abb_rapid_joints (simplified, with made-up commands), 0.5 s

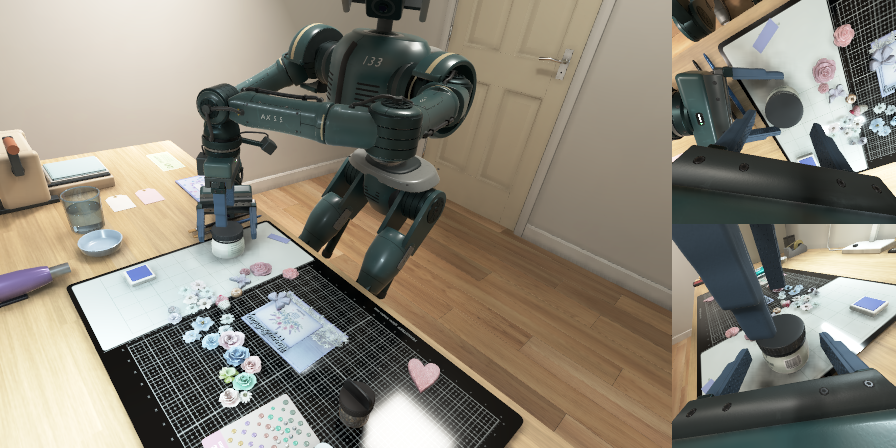R joints 55 31 -84 97 -144 13 24, 501 65 789, 45 83 -34, 88 -48 -1, 95. L joints 90 22 -91 82 90 -89 -158, 511 78 857, 0 1 -100, 62 78 1, 76. Torso joints 294. Camera 847 721 1269, -61 -60 -52, -74 67 10
T_ROB_R: MoveAbsJ [54.8,31.2,-83.6,97.5,-143.5,13.0,24.1], v10, fine, tool0;
T_ROB_R: g_MoveTo 95.2;
T_ROB_L: MoveAbsJ [90.5,22.1,-91.5,82.5,90.1,-89.1,-158.2], v10, fine, tool0;
T_ROB_L: g_MoveTo 76.4;
Set_torso [294.5];

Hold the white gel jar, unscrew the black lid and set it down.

T_ROB_R: MoveAbsJ [54.6,27.0,-83.9,92.4,-143.3,12.1,23.1], v50, fine, tool0;
T_ROB_L: MoveAbsJ [88.5,22.3,-92.2,82.6,88.5,-87.4,-158.1], v40, fine, tool0;
